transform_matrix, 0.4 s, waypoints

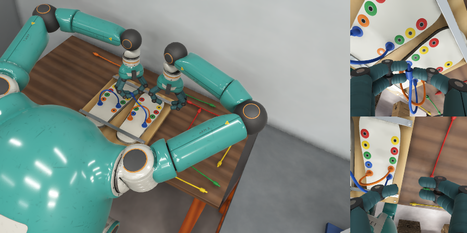R 432 -158 920, -1 -1 -100, 25 -97 1, 32, tips 0 -25 130, 12 23 130, -12 24 130. L 440 -9 873, -13 -13 -98, 73 -68 -1, 6, tips 0 14 129, 12 -9 131, -12 -9 130. Base. Camera -280 -398 1752, 62 17 -76, 43 -89 15
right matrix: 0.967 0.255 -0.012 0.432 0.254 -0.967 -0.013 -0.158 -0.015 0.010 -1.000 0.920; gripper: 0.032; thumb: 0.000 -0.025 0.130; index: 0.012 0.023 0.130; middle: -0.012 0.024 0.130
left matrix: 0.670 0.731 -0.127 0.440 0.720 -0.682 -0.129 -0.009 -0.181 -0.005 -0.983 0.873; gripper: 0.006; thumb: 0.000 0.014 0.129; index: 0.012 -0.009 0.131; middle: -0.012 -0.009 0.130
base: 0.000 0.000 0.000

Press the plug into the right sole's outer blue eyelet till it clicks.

right matrix: 0.967 0.255 -0.012 0.431 0.255 -0.967 -0.013 -0.158 -0.015 0.010 -1.000 0.920
left matrix: 0.773 0.599 -0.209 0.451 0.559 -0.799 -0.222 -0.030 -0.300 0.055 -0.952 0.847; gripper: 0.000; thumb: 0.000 0.009 0.126; index: 0.012 -0.006 0.128; middle: -0.012 -0.004 0.128
